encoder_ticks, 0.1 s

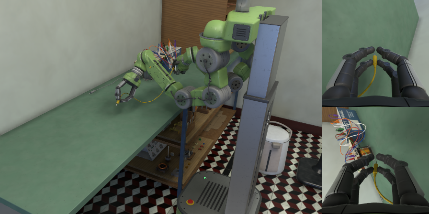R joints -42 -46 76 101 66 141 -2, 413 -170 154, 60 -55 -58, -43 39 -81, 3, tips 18 -9 146, 18 10 147, -18 11 147, -18 -11 147. L joints -13 -14 70 67 78 142 -25, 520 275 98, 21 65 -73, 70 42 58, 3, tips 18 10 147, 18 -9 146, -18 -12 147, -18 11 147. Torso joints 585. Base. Camera -295 1411 742, 41 -80 -44, -88 -47 3
1565,1520,2914,3202,2801,3649,2025,3,18,-9,146,18,10,147,-18,11,147,-18,-11,147,1904,1892,2846,2807,2930,3666,1759,3,18,10,147,18,-9,146,-18,-12,147,-18,11,147,585,0,0,2048

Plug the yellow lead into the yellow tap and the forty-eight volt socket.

1556,1493,2906,3241,2788,3655,2045,3,18,-9,146,18,10,147,-18,-16,132,-18,15,134,1897,1900,2823,2838,2961,3638,1792,3,18,9,147,18,-9,146,-18,4,141,-18,-5,140,585,0,0,2048
